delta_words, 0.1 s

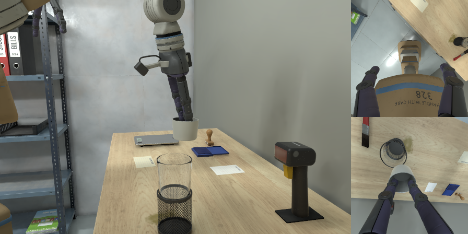R 15 102 609, 16 97 20, -38 -13 92, 21, tips 0 -34 157, 0 3 155. L -380 -116 820, 0 100 0, 83 0 -56, 126, tips 0 75 146, 0 -74 147. Camera 375, 0 18 98, 100 1 0

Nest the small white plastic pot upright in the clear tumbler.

R left 14 down 13 near 30 tipnear 1 cw 1 tipleft 1 open 12t500494500i500513502 L right 0 tipaway 0
